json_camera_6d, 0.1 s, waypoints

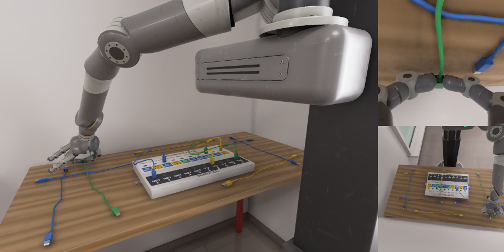R -493 164 971, -40 71 59, -81 3 -59, 7, tips 0 -18 158, 30 120 161, 0 12 160, -30 118 163. Base. Camera 404, -1 -97 -23
{"arm": {"position": [-0.493, 0.164, 0.971], "rotation": [0.432, 0.708, -0.559, -0.809, 0.031, -0.586], "gripper": 0.007, "thumb": [0.000, -0.018, 0.158], "index": [0.030, 0.120, 0.161], "middle": [0.000, 0.012, 0.160], "ring": [-0.030, 0.118, 0.163]}, "base": [0.000, 0.000, 0.000]}

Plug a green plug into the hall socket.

{"arm": {"position": [-0.463, 0.096, 0.961], "rotation": [0.292, 0.670, -0.682, -0.867, -0.115, -0.485], "gripper": 0.000, "thumb": [0.000, -0.006, 0.152], "index": [0.030, 0.110, 0.169], "middle": [0.000, -0.005, 0.150], "ring": [-0.030, 0.109, 0.170]}, "base": [0.001, 0.000, 0.000]}
